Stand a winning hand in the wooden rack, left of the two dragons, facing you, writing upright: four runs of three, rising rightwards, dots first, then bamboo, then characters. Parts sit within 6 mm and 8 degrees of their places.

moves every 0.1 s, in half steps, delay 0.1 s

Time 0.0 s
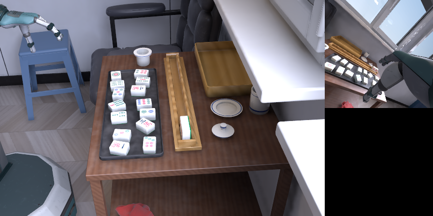C537 R401635524547588496586453482096t515488623i521606624m504606625e413539518

hold
Rm500498500
Ri498500500m500481499
Ri496500500m500456485
Ri495500500m501445462
Rm502459456
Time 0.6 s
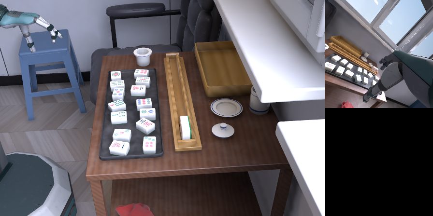C537 R401635524547588496586453482085t515488623i518605624m504572617e413539518

Ri498500500m502482469
Rm501496487
Rm500499494
Rt500501500i499499500m500500495
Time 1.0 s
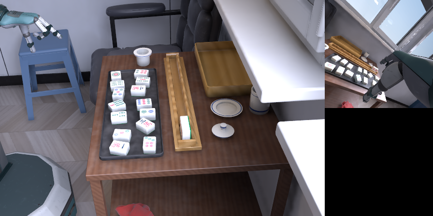C537 R401635524547588496586453482071t515488623i516605624m506544578e413539518

R523512492503504503500t500511501i499489501
R556530479509508507500t500514501
R581538470514512510500t500515501i500486501
R589534465515514512500t500506500i501497500
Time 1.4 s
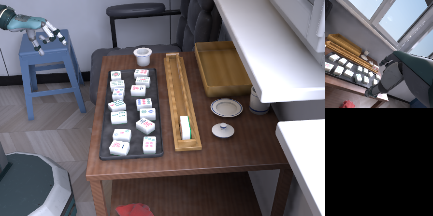C537 R409639521545590498587456477054t515499624i515595625m506544574e413536516

R591526462515514512500t500505501i501493501m500500499
R593518462515514512500t500505500i500495500m500500501
R594508459515514512500m500500501
R592500455515514512500
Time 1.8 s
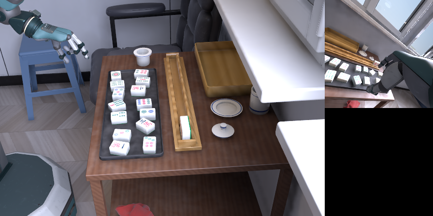C537 R428645514537593504587467464043t515507625i515586626m506544574e414525512

R590492454514514510500i500497500m500500499
R589486452514514510500t500504500i500494500m500500497
R586476449512514511500t500499500i500501500m500500499
R584468448512514511500t500499500m500500501
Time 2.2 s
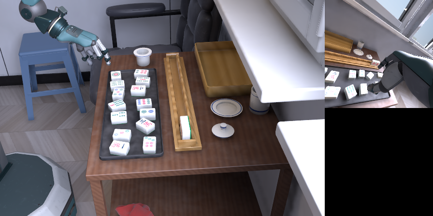C537 R447643505531595510585477452037t515510625i515582626m506544573e413514509

R580462449514514510500i500503500
R575456449514514510500i500501500
R571448448512514511500
R566442447511514509500
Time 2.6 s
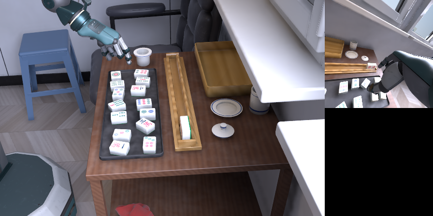C537 R463635496525595516581489442041t515508625i515585626m506544574e411503506

R562436447511514509500
R556430449511514509500
R542444462508512506500
R519472481
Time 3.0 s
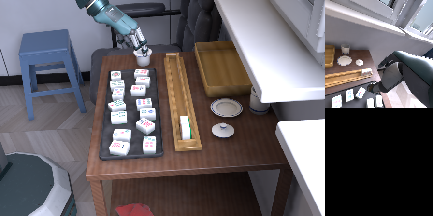C537 R476621486521595522575499434041t515508625i515585626m506544574e407494503

hold
R499502498500500500500
hold
R500500500
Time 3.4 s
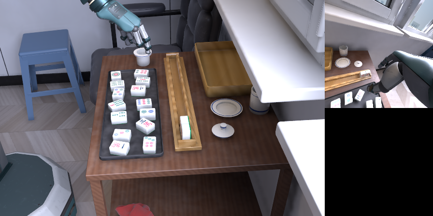C537 R477620484521595523574500432041t515508625i515585626m506544574e406492503

R500502500
R500510500e500510500
R498524501e500522500
R500534500e500534500
R500542500e500542500
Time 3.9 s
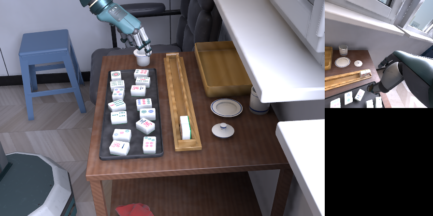C537 R477622484521595523574500432041t515508625i515585626m506544574e406494503

R500552500e502550499
R500552500e502550499
R500546500e500546500
R500544500e500544500
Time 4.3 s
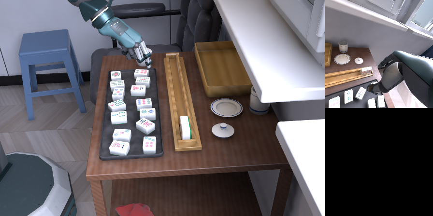C537 R477632484521595523574500432041t515508625i515585626m506544574e407504503

R500542500e500542500
R500540500e500540500
R500540500e500540500
R500540500e500540500
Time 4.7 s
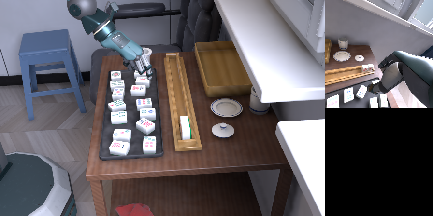C537 R477641485521595523574500432041t515508625i515585626m506544574e407513503

R500538500e500540500
R500540500e500540500
R500540500e500540500
R500538500e500538500
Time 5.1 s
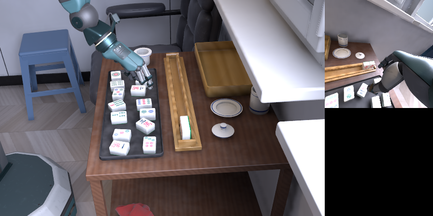C537 R477650485521595523574500432041t515508625i515585626m506544574e407521503

R500536500e498536501
R500542500e500542500
R500542500e500542500
R500540500e500540500
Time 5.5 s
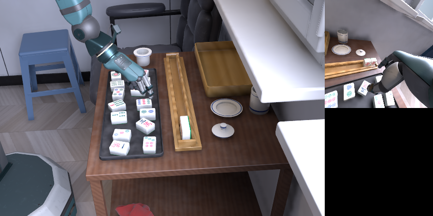C537 R477658485521595523574500432041t515508625i515585626m506544574e407530503

R500538500e498538501
R498540501e498540501
R500536500e496536501
R500526500e498526501
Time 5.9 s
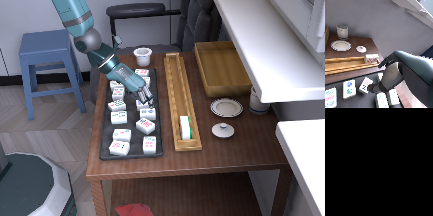C537 R477666485521595523574500432041t515508625i515585626m506544574e407538503

R499512498e498514501
hold
R500502500
hold
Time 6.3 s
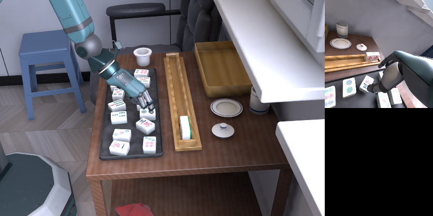C537 R477670484521595523574500432041t515508625i515585626m506544574e406542503

hold
hold
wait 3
R500528500
R500554500
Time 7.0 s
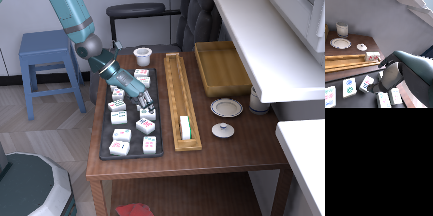C537 R477670485521595523574500432041t515508625i515585626m506544574e406542503

R500568500499498503500
R500562500
R498538501
R497514499
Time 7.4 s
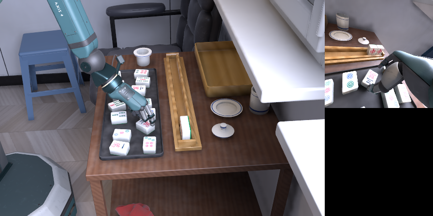C537 R477683485520595523574501433041t515508625i515585626m506544574e409552502

R499500498
hold
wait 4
R502514499
R503528501
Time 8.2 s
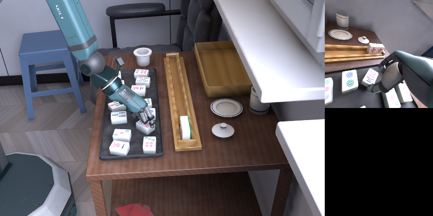C537 R477684485520595522574500433041t515508625i515585626m506544574e409554502

R501536502
R500534500
R499522498
hold
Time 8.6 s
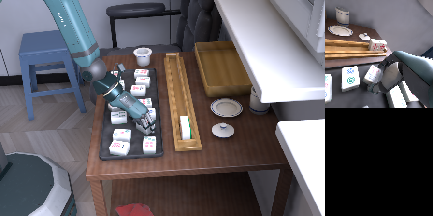C537 R477690485520595523574500433041t515508625i515585626m506544574e410560501

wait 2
Rt500504500i500496500
hold
Rt500504500i500496500
Rt500504500i500495500
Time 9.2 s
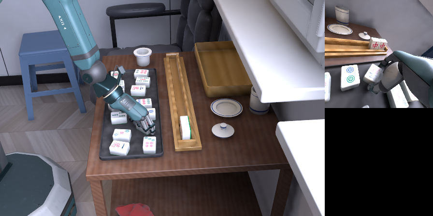C537 R477691484520595522574500433037t515511625i515582626m506544574e410561501

Ri500495500
Rt500503500i500495500
Rt500500499i500499500
Rt500504499i500495499m500500498
R499502503507512491500m500500497
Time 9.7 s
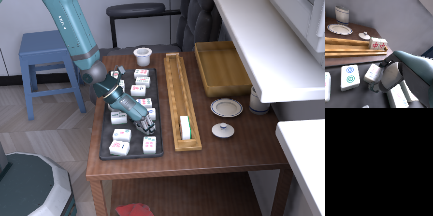C537 R477691484520595522574500433032t515513624i515578626m506544574e410561501

R497504503518528479500t500506500i500494499m500500497
R492506503527540467500i501495500m500500497
R491508503531542460500m500500497
R496500501514520478500m500500497
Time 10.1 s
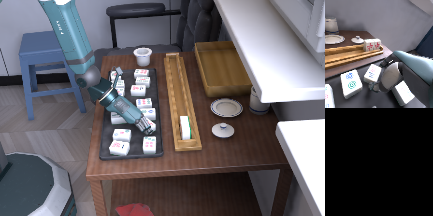C537 R477691485541587529559500419031t515514624i515577625m506544570e410563501

R504482501485480518500m500500497
R512472498463448545500
R515474499455434547500
R513482502452428540500
